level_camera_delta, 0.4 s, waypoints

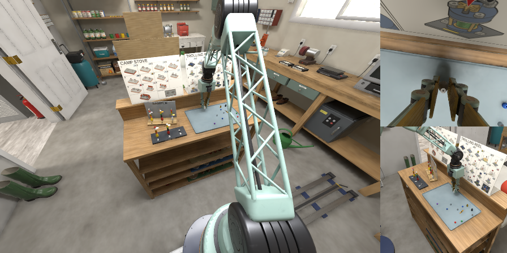R 130 668 951, 0 100 1, 94 0 34, 18. Camera 1583, 0 70 71, 100 0 0

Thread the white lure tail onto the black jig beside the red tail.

R458452449499500500494
